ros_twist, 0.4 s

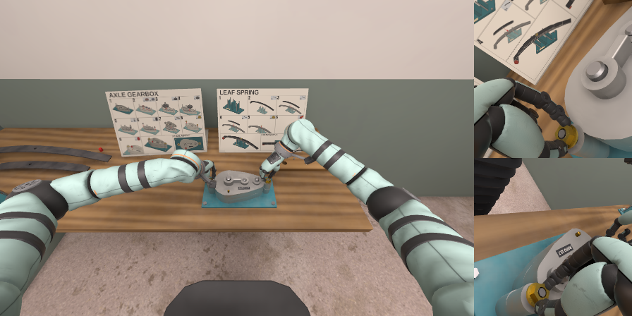R 489 -113 90, 0 -2 -100, -38 93 -2, 4, tips 9 27 104, 13 49 105, 6 37 56. L 488 105 90, -1 0 -100, -97 25 1, 0, tips 7 -30 103, 23 -48 105, 6 -36 57. Base. Head 0 41. Camera 125 1 588, 69 0 -73, 0 -100 0

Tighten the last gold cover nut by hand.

right_twist: {linear: {x: 0.001, y: -0.002, z: 0.001}, angular: {x: 0.00, y: -0.02, z: -2.14}}
right_gripper: {position: 0.000}
right_thumb: {thumb_x: 0.007, thumb_y: 0.017, thumb_z: -0.009}
right_index: {index_x: 0.005, index_y: -0.018, index_z: -0.006}
right_middle: {middle_x: 0.000, middle_y: 0.003, middle_z: -0.005}
left_twist: {linear: {x: -0.002, y: -0.004, z: -0.002}, angular: {x: 0.00, y: 0.00, z: -2.08}}
left_gripper: {position: 0.000}
left_thumb: {thumb_x: 0.008, thumb_y: -0.003, thumb_z: 0.000}
left_index: {index_x: -0.001, index_y: 0.002, index_z: -0.001}
left_middle: {middle_x: 0.000, middle_y: -0.003, middle_z: -0.005}
cmd_vel: {linear: {x: 0.000, y: 0.000}, angular: {z: 0.000}}
head: {pan: 0.00, tilt: 0.00}
